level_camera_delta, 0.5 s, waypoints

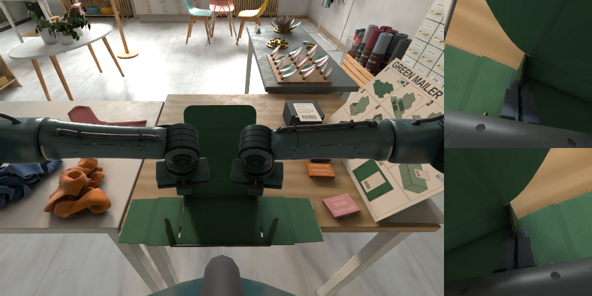R 92 473 342, 14 97 21, 98 -10 -19, 2. L -99 466 340, -12 97 22, 98 8 18, 2. Base. Head 0 43. Camera 528, 0 68 73, 100 0 0

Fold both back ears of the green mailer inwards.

R474506513500566466498 L473505504499565467498
